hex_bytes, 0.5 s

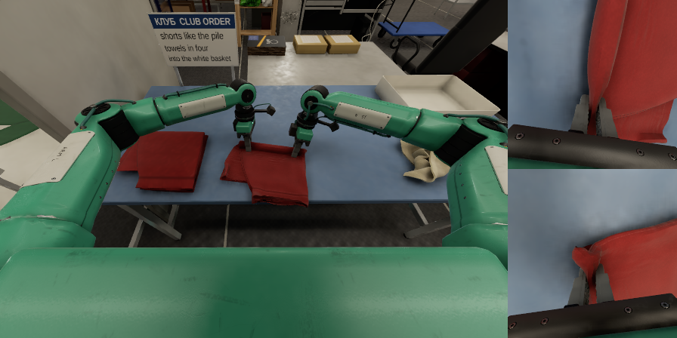R 158 506 429, -14 97 -21, -13 -22 -97, 10. L -20 505 459, 8 97 -24, -17 -22 -96, 11. Base. Head 0 55. Camera 526, 0 82 57, 100 0 0

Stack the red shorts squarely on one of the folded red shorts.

7DE89B6F38547EB7EEF3A81B8AD6EB8527FC7E9F1F800800800800800
